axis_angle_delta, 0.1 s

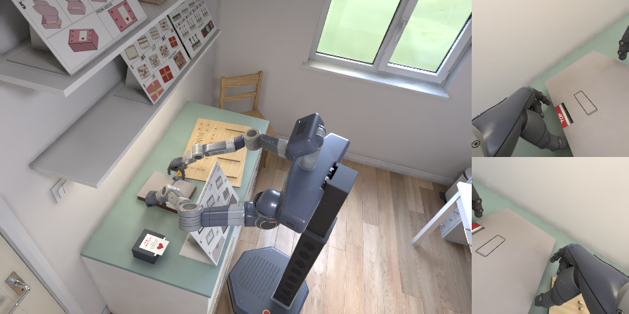R 706 29 46, -2 12 -99, 98 20 1, 50, tips 15 1 126, 15 90 126, 6 44 73, -10 40 65, -21 39 58. L 662 243 45, 3 -12 -99, -98 -20 -1, 50, tips 16 -2 126, 15 -91 127, 6 -43 73, -10 -40 65, -21 -39 59. Base. Camera -104 936 1422, 31 -64 -70, -85 -52 9

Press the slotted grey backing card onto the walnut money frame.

right position: 0.0 0.0 -0.4; gripper: 5.7; thumb: 0.0 -0.4 -0.1; index: 0.0 0.6 -0.1; middle: 0.0 0.0 0.1; ring: 0.0 0.0 0.1; little: 0.1 0.0 0.1
left position: 0.0 0.0 -0.4; gripper: 5.7; thumb: 0.0 0.4 -0.1; index: 0.0 -0.6 -0.1; middle: 0.0 0.0 0.1; ring: 0.0 0.0 0.1; little: 0.0 0.0 0.0
base: 0.0 0.0 0.0
